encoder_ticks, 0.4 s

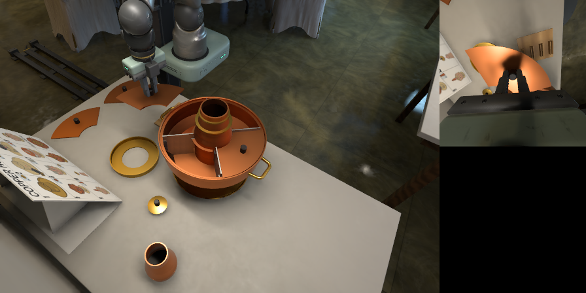R joints 80 12 14 114 -3 54 -54, 204 -395 919, 0 0 -100, 17 98 0, 17. Torso joints 408. Base. Camera 709 -803 1456, -31 53 -79, 82 57 6
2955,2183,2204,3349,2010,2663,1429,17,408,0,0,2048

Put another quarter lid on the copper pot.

2825,2133,2232,3359,2023,2702,1786,0,408,0,0,2048
